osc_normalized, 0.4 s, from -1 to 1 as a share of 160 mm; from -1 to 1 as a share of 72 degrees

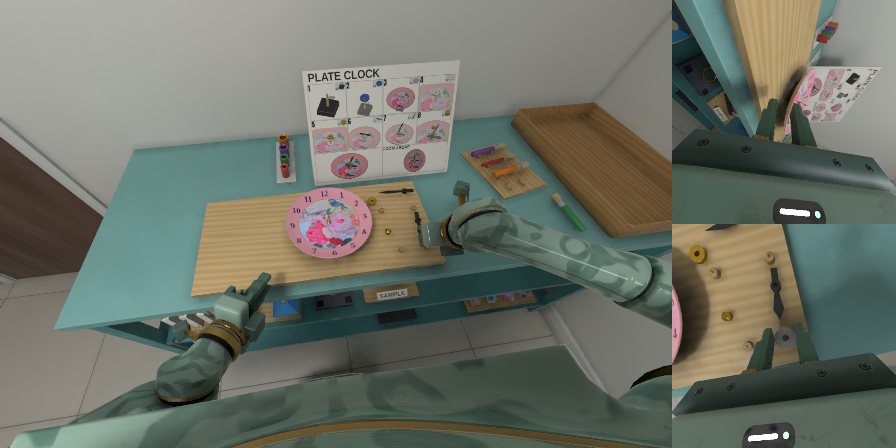R 414 -278 56, 44 -3 -90, -4 -100 1, 29. L 341 110 79, 82 -37 -44, 40 -19 90, 20. Base. Head -8 56. Camera 130 -10 581, 56 -8 -83, -14 -99 0

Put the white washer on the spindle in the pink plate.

[0.056, 0.144, 0.324, 0.001, -0.001, 0.020, 0.58, 0.000, 0.000, 0.000, 0.000, 0.000, 0.000, 0.63, 0.000, 0.000, 0.000, 0.000, 0.000]
